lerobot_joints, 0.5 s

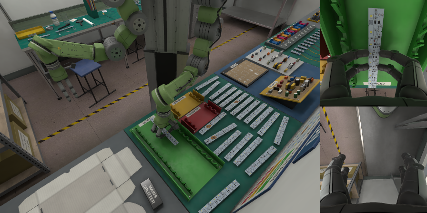R joints 55 -32 70 75 118 150 15, 277 -476 152, 0 0 -100, 67 74 0, 126, tips 18 -74 147, 18 74 147, -18 74 147, -18 -74 147. L joints -25 -17 27 92 134 128 -62, 375 65 26, 1 1 -100, 76 -65 0, 19, tips 18 18 130, 18 -17 130, -18 -17 130, -18 17 130. Torso joints 764. Base. Camera 834 160 736, -65 -16 -74, -19 98 -4
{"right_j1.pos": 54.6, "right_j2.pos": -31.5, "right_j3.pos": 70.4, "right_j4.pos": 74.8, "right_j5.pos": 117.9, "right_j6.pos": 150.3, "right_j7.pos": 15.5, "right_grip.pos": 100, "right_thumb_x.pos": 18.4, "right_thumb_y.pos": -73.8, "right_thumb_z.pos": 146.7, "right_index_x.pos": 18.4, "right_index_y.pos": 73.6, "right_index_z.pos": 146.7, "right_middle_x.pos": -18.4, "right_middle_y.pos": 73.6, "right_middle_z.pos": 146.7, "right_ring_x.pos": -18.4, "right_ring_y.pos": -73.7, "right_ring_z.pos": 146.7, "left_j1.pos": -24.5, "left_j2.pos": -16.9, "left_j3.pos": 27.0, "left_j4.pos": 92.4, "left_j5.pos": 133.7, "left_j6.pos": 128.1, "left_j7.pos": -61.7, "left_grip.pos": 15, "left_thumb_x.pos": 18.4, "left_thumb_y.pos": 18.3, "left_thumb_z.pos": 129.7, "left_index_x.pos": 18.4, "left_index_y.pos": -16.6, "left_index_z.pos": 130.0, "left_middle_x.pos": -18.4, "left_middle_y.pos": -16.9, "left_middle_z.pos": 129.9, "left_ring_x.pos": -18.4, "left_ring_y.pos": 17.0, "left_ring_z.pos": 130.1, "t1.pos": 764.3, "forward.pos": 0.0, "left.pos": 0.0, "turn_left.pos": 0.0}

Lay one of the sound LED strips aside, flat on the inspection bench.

{"right_j1.pos": 54.6, "right_j2.pos": -31.5, "right_j3.pos": 70.4, "right_j4.pos": 74.8, "right_j5.pos": 117.9, "right_j6.pos": 150.3, "right_j7.pos": 15.5, "right_grip.pos": 100, "right_thumb_x.pos": 18.4, "right_thumb_y.pos": -73.8, "right_thumb_z.pos": 146.7, "right_index_x.pos": 18.4, "right_index_y.pos": 73.6, "right_index_z.pos": 146.7, "right_middle_x.pos": -18.4, "right_middle_y.pos": 73.6, "right_middle_z.pos": 146.7, "right_ring_x.pos": -18.4, "right_ring_y.pos": -73.6, "right_ring_z.pos": 146.7, "left_j1.pos": -24.2, "left_j2.pos": -15.5, "left_j3.pos": 23.9, "left_j4.pos": 90.9, "left_j5.pos": 137.5, "left_j6.pos": 122.7, "left_j7.pos": -58.5, "left_grip.pos": 3, "left_thumb_x.pos": 18.4, "left_thumb_y.pos": 17.6, "left_thumb_z.pos": 128.9, "left_index_x.pos": 18.4, "left_index_y.pos": -13.6, "left_index_z.pos": 127.8, "left_middle_x.pos": -18.4, "left_middle_y.pos": -13.6, "left_middle_z.pos": 128.7, "left_ring_x.pos": -18.4, "left_ring_y.pos": 12.1, "left_ring_z.pos": 128.0, "t1.pos": 764.3, "forward.pos": 0.1, "left.pos": -0.1, "turn_left.pos": 0.0}
